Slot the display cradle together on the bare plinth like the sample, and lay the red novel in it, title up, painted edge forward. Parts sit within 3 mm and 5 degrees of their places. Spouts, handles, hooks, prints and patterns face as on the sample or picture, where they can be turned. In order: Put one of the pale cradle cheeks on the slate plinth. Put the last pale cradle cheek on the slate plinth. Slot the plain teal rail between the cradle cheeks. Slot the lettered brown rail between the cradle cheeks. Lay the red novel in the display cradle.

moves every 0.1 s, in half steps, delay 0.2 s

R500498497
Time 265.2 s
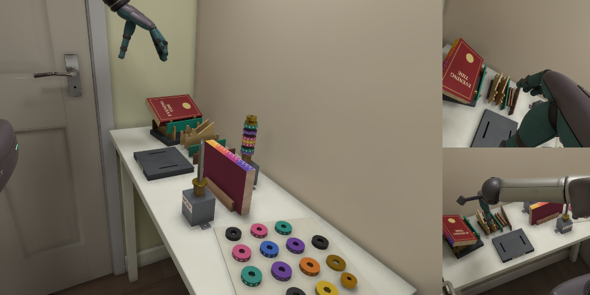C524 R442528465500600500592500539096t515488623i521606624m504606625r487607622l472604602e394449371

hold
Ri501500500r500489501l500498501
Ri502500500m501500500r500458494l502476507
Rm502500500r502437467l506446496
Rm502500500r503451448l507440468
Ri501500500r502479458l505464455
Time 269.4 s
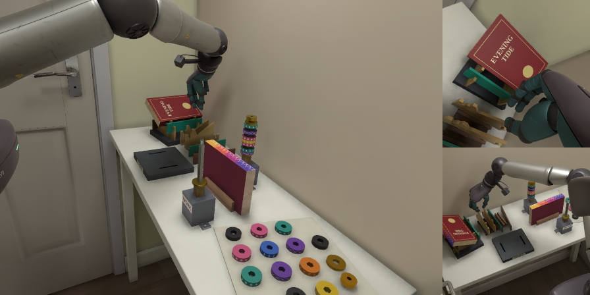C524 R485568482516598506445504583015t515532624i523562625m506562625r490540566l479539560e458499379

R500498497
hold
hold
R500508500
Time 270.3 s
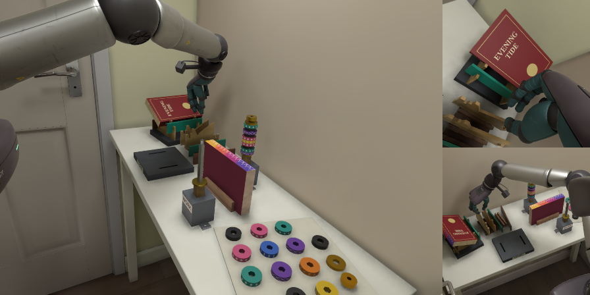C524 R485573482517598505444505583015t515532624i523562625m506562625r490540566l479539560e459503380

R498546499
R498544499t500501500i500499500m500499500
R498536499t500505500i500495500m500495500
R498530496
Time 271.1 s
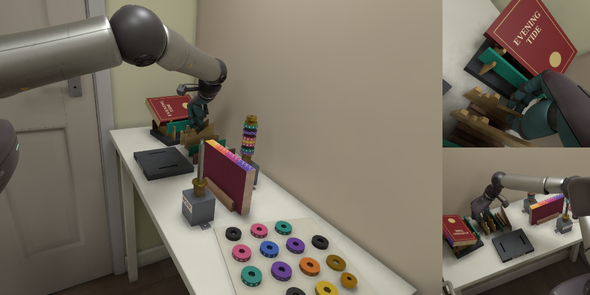C524 R486587483517598505443505582005t515537624i524557626m506556626r490540566l479539560e461510382

Rt500506498i499498499m500498498r500500499l500500499
Rt501512496i499496498m500496497r500500497l500500498
R497488498t502516494i499495497m500494497l500500497
R497470498i499494497r500500497
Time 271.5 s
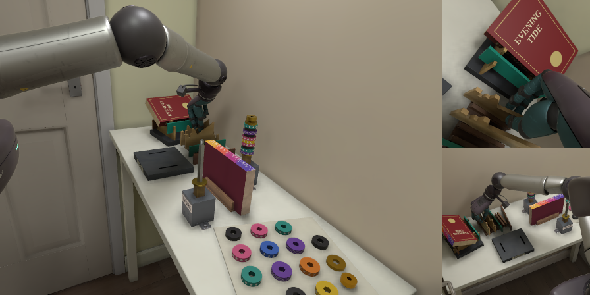C524 R486588483517598505443505582003t515537625i524554626m506555625r490540566l479539559e461510382

R498464499t501514495i498493497m499493497r500500497l501501497
R500474497i498492497r500500497
Rr500500497l501501498
Rr500500497l500500498
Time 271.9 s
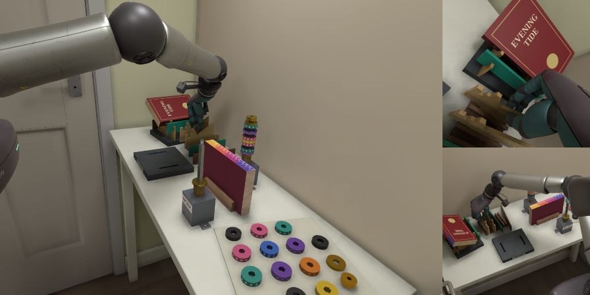C524 R486584483517598505443505582001t515539624i524555625m506555625r490540562l479540555e461508381

hold
Rr500501498l500500498
hold
hold
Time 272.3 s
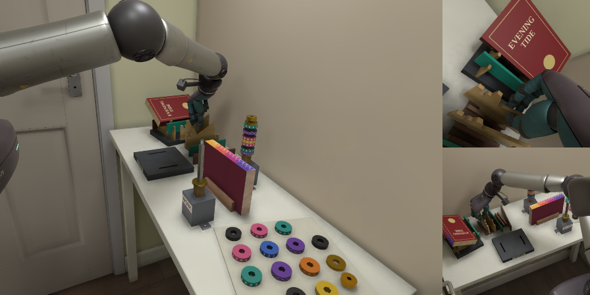C524 R486583483517598505443505582001t515539624i524555625m506555625r491541558l479540552e461508381

R498496496r499501499l500501499
hold
hold
Rr500501499l500501499
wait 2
R498466496500502500500
R498434496500506500500
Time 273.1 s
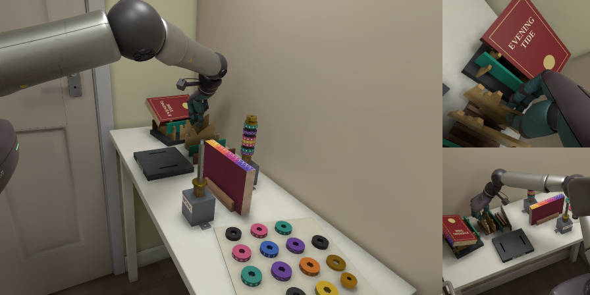C524 R485583483517598505443505582001t515539624i524555625m506555625r490542556l478542551e461507381

R497408498501516498500
R495406496501526498500
R495418496500536500500
R494434495500542500500
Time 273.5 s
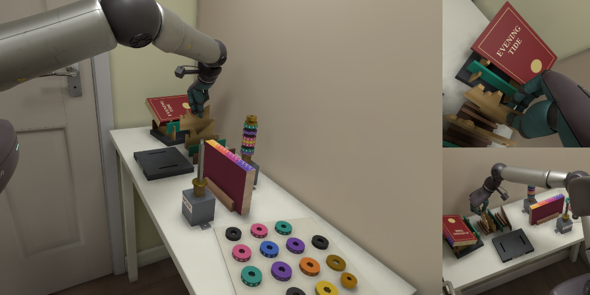C524 R485570483518598504450506586001t515539624i524555625m506555625r490542556l478542551e458498379

R492452494500546500500
R490462493500548500500
R493472490500548500500e462442494
R493478490501546498500e458446499
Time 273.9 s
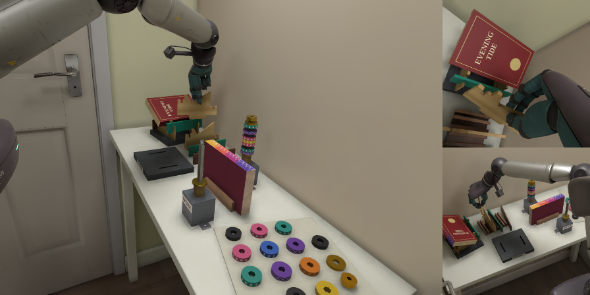C524 R484561482518598499475506597001t515539624i524555625m506555625r490542556l478542551e451486377

R492484487501546498500
R491488486501546498500
R491490486502548501500
R491492486502548501500
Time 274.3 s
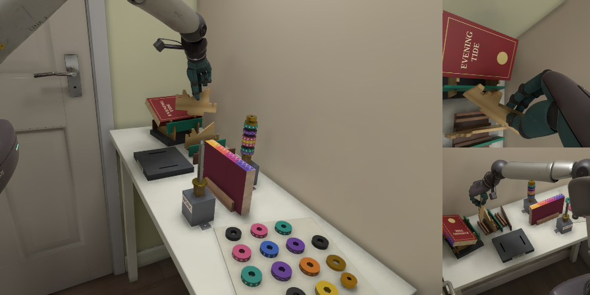C524 R483558480517598494503505600001t515539624i524555625m506555625r490542556l478542551e443476378

R492494484500548500500
R492496481500546500500
R492496481500546500500
R492498481501548498500
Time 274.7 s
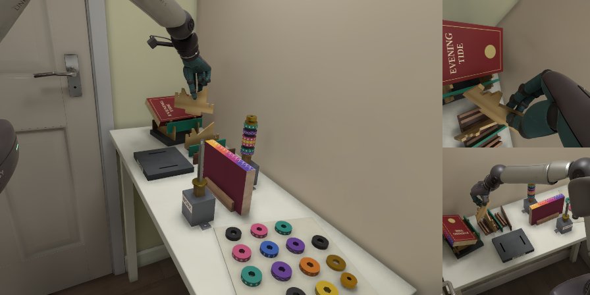C524 R481557477514598490532505595001t515539624i524555625m506555625r490542556l478542551e432468383

R491500478501548498500
R491500478501548498500
R493502477500546500500
R493502477500546500500
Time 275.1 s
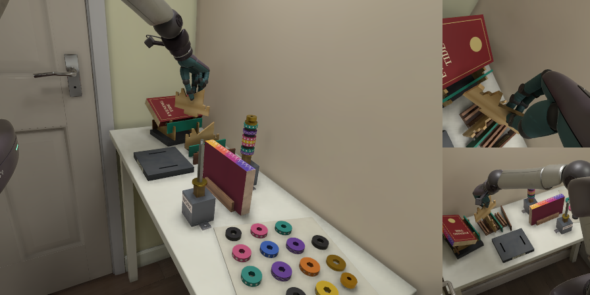C524 R480557474511598487558504582001t515539624i524555625m506555625r490542556l478542551e421463388

R491504476498548499500
R489504474498548499500
R491506473498548499500
R492506471500548500500
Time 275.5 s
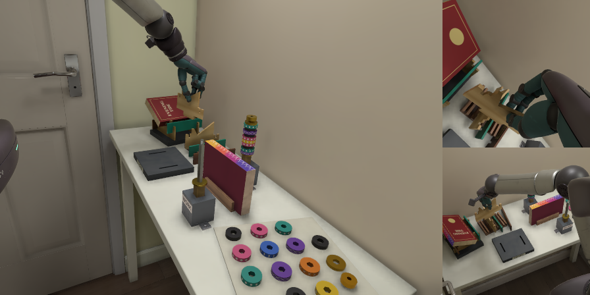C524 R478558470507598484579505562001t515539624i524555625m506555625r490542556l478542551e413462394

R492506471500548500500
R490508470500546500500
R490508470500546500500
R490508470500546500500
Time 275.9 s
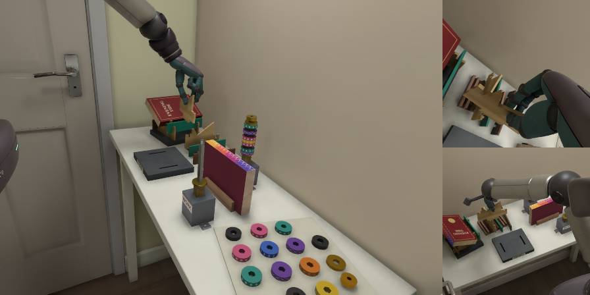C524 R477560465502598482593505537001t515539624i524555625m506555625r490542556l478542551e407462398

R490508467500548500500
R491510466498548499500
R489510464498546499500e497510518
R491510466498546499500
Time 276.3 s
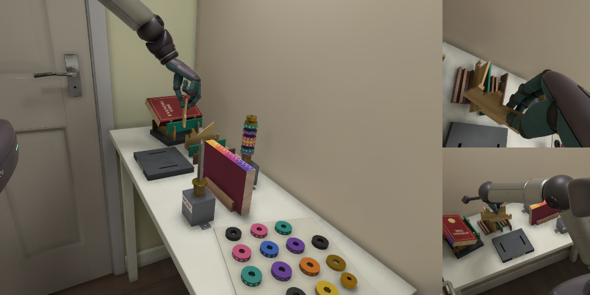C524 R475561460497598483600505508001t515539624i524555625m506555625r490542556l478542551e404463402

R491510463500546500500
R491512463500548500500
R489512462500548500500
R489514462500546500500
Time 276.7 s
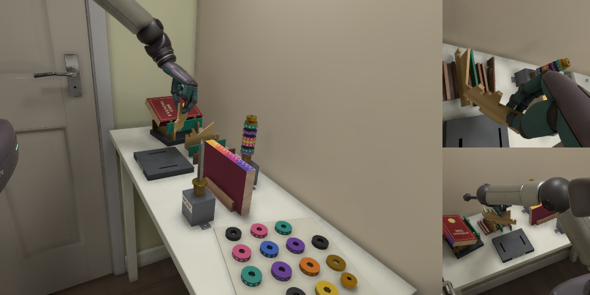C524 R473564454492598484598504480001t515539624i524555625m506555625r490542556l478542551e404465404

R489514459500546500500
R490514457500546500500
R488516456500546500500
R489518454500548500500
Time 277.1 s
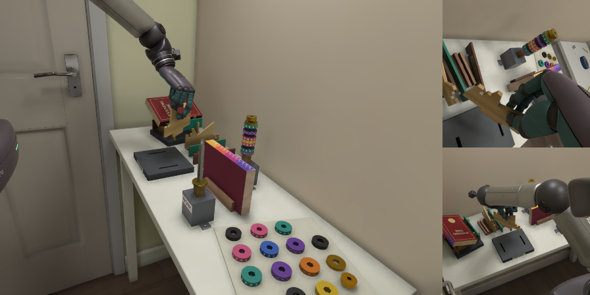C524 R471566448488598487588504453001t515539624i524555625m506555625r490542556l478542551e404467406

R488520453499548502500
R489522452499548502500
R489528452500546500500
R489536452500544500500
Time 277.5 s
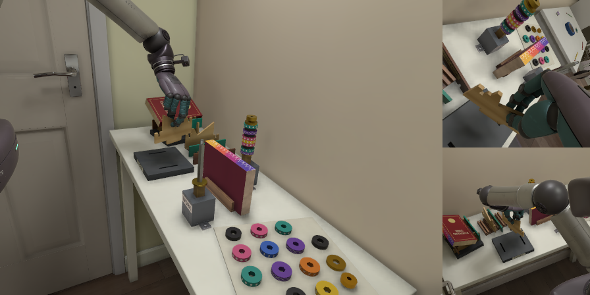C524 R469570440485598491571504429001t515539624i524555625m506555625r490542556l478542551e405468408

R488554456500540500500
R491566463500534500500
R495554474
R498528486500510500500
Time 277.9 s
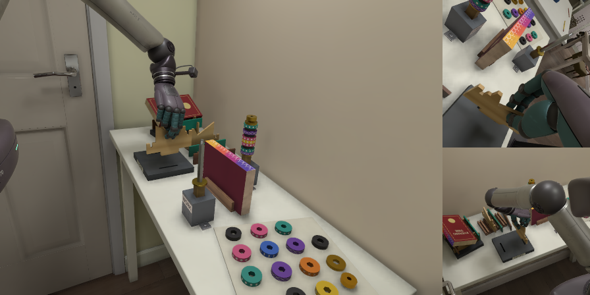C524 R467579433483598495551504414001t515539624i524555625m506555625r490542556l478542551e408472411

hold
hold
hold
R498500499494494498500
R499502502490492497500
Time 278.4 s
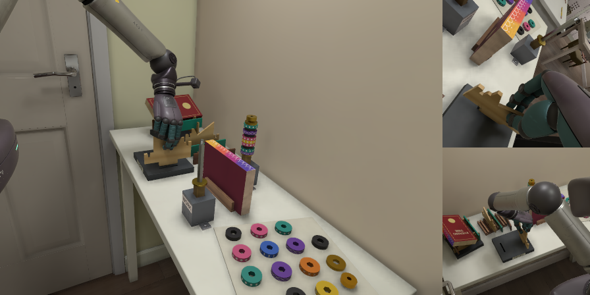C524 R467583431483598495547504412001t515539624i524555625m506555625r490542556l478542551e409473412

R499502502491492496500
R500502500
R500500497498498499500
hold
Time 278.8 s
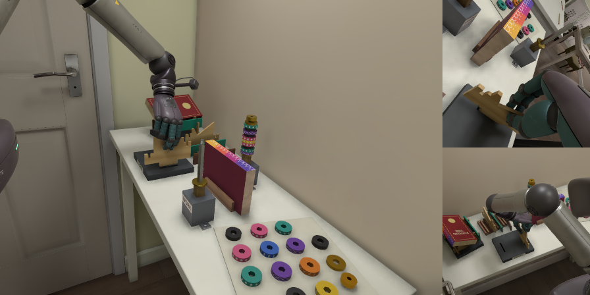C524 R467583432485598490550499414001t515539624i524555625m506555625r490542556l478542551e408475414

hold
R497506498
R497512498
R497516498
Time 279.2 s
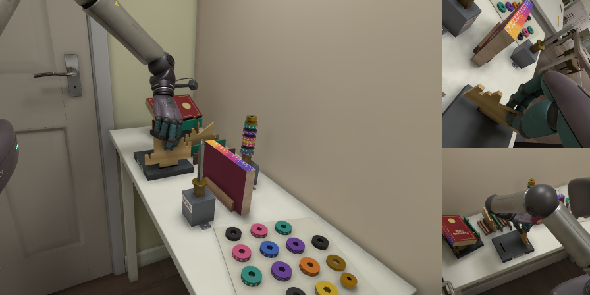C524 R467584432485598489551498414001t515539624i524555625m506555625r490542556l478542551e408475414

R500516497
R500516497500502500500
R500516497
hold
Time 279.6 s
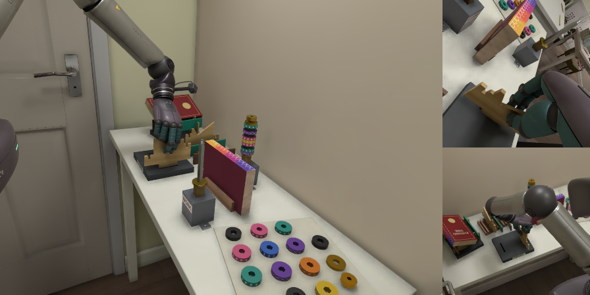C524 R467587431485598489551498414001t515539624i524554625m506555625r490542556l478542551e409477415

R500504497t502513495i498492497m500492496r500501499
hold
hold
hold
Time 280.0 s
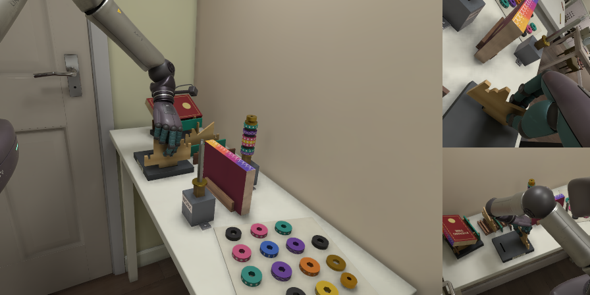C524 R467588431485598489550498413001t516538624i523554625m507554625r490543556l478542550e409478416

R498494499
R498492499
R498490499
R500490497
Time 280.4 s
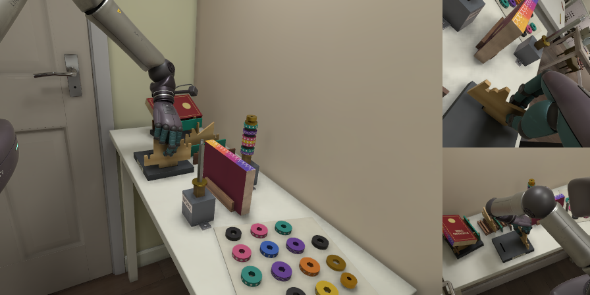C524 R467588432485598489550498413001t516538624i523554625m507554625r490543555l478542550e409478416

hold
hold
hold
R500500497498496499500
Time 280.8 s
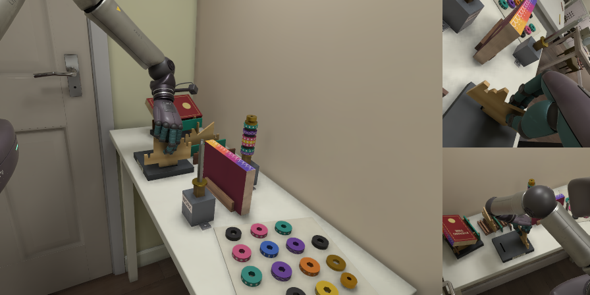C524 R467587432485598489550498413001t516538624i523554625m507554625r490543555l478542550e409477415

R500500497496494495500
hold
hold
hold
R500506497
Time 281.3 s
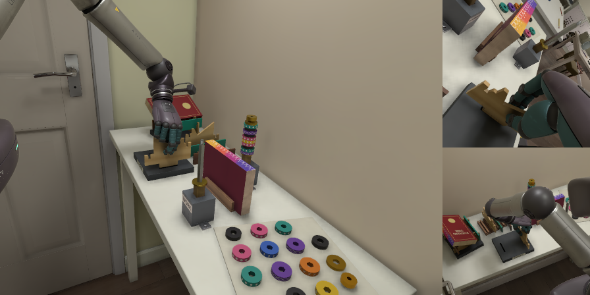C524 R467587431487598487552496415001t516538624i523554625m507554625r490543555l478542550e408477416

R500516497
R500522497
R500522497
R500514497
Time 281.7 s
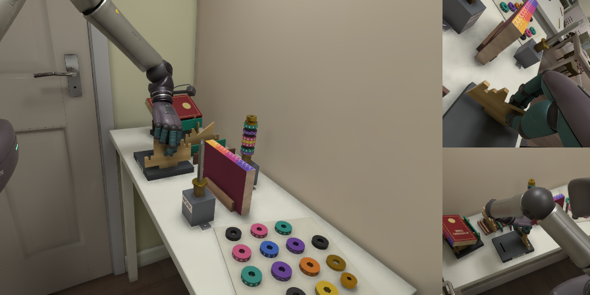C524 R467589431487598487552496415001t516538624i523554625m507554625r490543555l478542550e408479417

Rt501515495i499493498m499494497
R500500497500500500500
hold
hold
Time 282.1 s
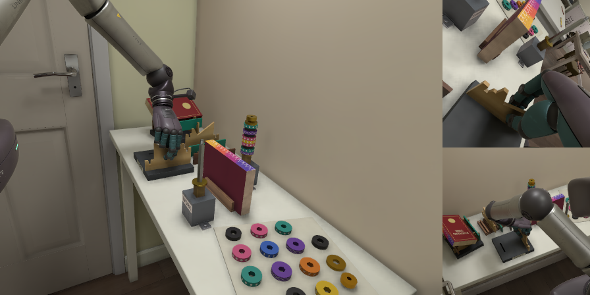C524 R467591431487598487552496415001t516538624i524554626m507554625r490543555l478542550e409480418

R498498499t500507498i499497499m500497499
Rt500500499i499500500m500499500
Rt500498500i500502500m500502500
Rt500496500i500504500m500504500
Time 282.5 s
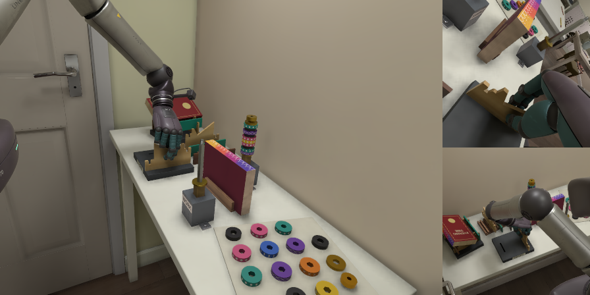C524 R467591431487598487552496415002t516537624i523554626m507554625r490543555l478542550e409480418

Rt500495500i500508500m500507500r500499502l500499501
Ri500506500m500506500r500498506l500498505
Rt499498500r500499504l500499504
R500494497r500497504l501498504
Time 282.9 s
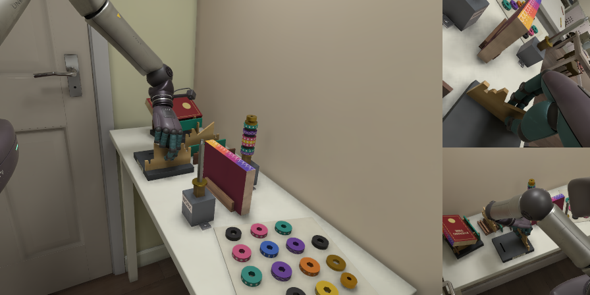C524 R467591431487598487552496415014t516532624i523561626m507561625r490542558l478541552e409480418

R500480497r500498504l501499504
R500464497l501499504
R498450496
R500444497r500500502
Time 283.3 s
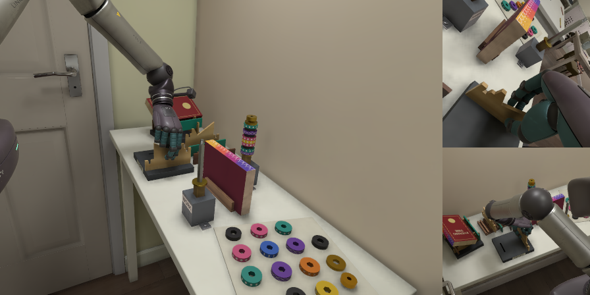C524 R467588431487598487552496415016t515531624i523562626m507562625r490539564l479539558e408478417

R502450501r500501501l500500501
R506460509501498498500r500501501e500486487
R514472528502498494500r500501501e501500498
R525478549506498489500
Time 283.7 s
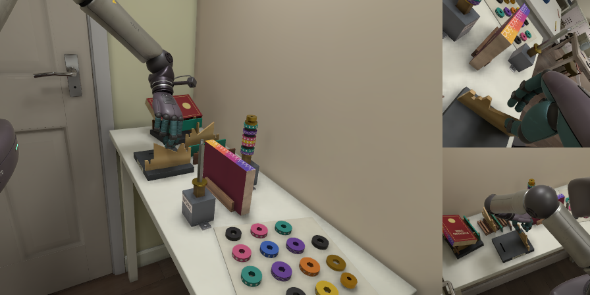C524 R468580432487598487552496415016t515531624i523562626m507562625r490540565l479539559e406474414

R539482575510496483500
R546484592513494480500
R550484603514494478500
R552486607514494478500
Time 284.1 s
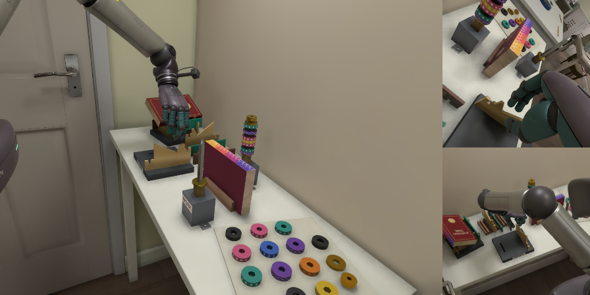C524 R474576444496600492554495416016t515531624i523562626m507562625r490540566l479539560e407477417

R553488608514494478500
R552492607514494478500
R546496595513496480500
R536502578512496484500
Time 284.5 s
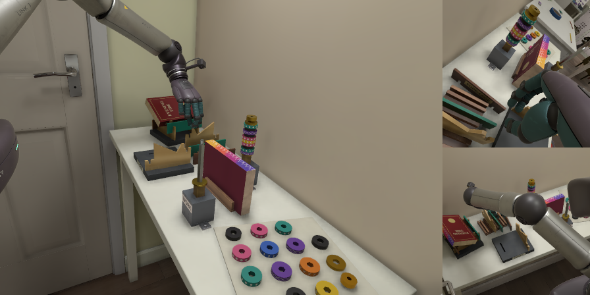C524 R484574463509600499556494417016t515531624i523562626m507562625r490540566l479539560e409488424

R524510551508498489500
R514516528505498494500
R504512511
hold
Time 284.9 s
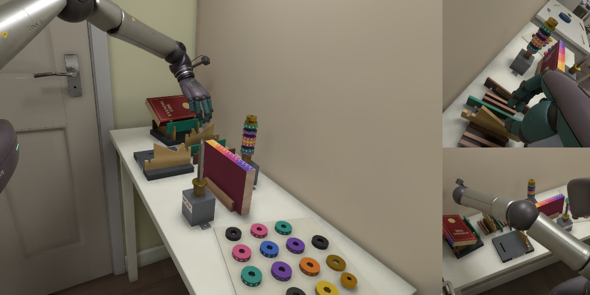C524 R490576475517598504557494418016t515531624i523562626m507562625r490540566l479539560e412497428

hold
hold
R501514498503500500500
R500528500504500498500
R501538498
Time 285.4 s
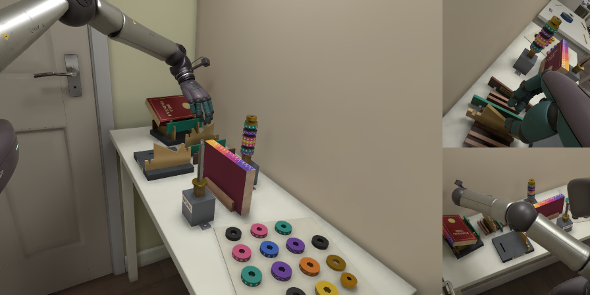C524 R490577476517598505557494418016t515531624i523562626m507562625r490540566l479539560e412498428

R498536499
R500534497
R500532497t500505500i500494500m500495500
R500526497
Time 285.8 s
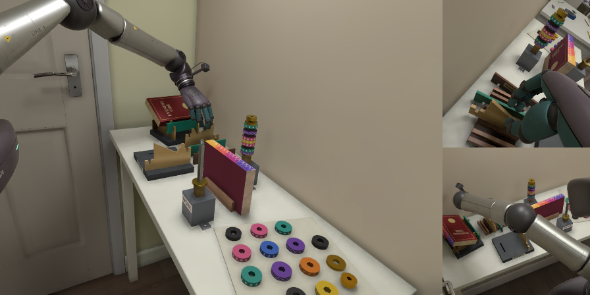C524 R491583476518598506557495418016t515531624i523562626m507562625r490540566l479539560e412501430

R500518497t500505500i500494500m500495500
R500510497t500505500i500493500m500495500
Rt500504500m500495500
Rt500501500i500497499m500499500
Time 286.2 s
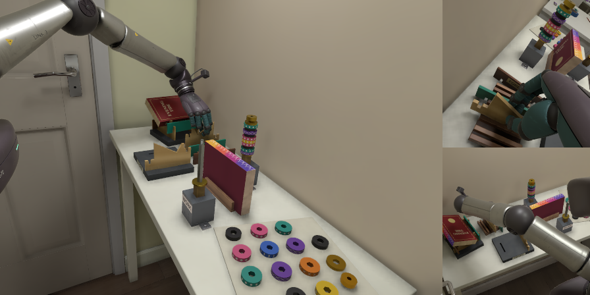C524 R491588476518598506557495418005t515536624i524556626m507557625r490540566l479539560e412503430

Rt501507498i499496498m499498499r500500499
Rt501513495i498494497m499496497r500500497l500500498
R498496499t502516494i498492497m499494497l501500497
R497480498r500500497
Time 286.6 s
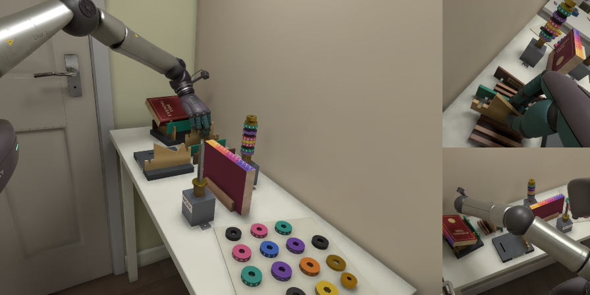C524 R491588476518598506557495418002t515537625i524554626m506555625r490540565l479539559e413503430

R497462498t502514495i498491497r500500497l501501497
R495450494502496501500m500494497
R493450490502488501500r500500497l500500498
R485454484503476500500l500500498
